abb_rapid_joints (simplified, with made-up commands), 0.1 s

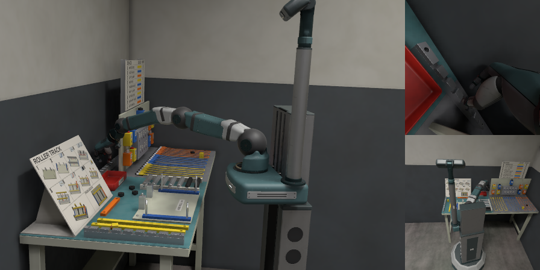R joints 38 73 35 29 -36, 696 -511 76, -7 -39 -92, 98 -18 0, 14, tips 15 27 125, 15 67 126, 7 44 74. Torso joints 645. Base. Camera 439 1592 628, -11 -98 -19, -99 10 4
MoveAbsJ [38.2,73.3,35.1,28.8,-35.9], v10, fine, tool0;
g_MoveTo 13.7;
Set_thumb [15.5,26.7,124.7];
Set_index [15.1,67.2,125.7];
Set_middle [6.7,43.6,73.6];
Set_torso [644.9];
Set_base [0.0,0.0,0.0];

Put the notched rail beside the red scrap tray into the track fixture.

MoveAbsJ [38.2,73.7,35.3,28.2,-35.9], v30, fine, tool0;
g_MoveTo 13.6;
Set_thumb [15.3,26.3,124.7];
Set_index [15.0,66.9,125.6];
Set_middle [6.6,43.3,73.5];
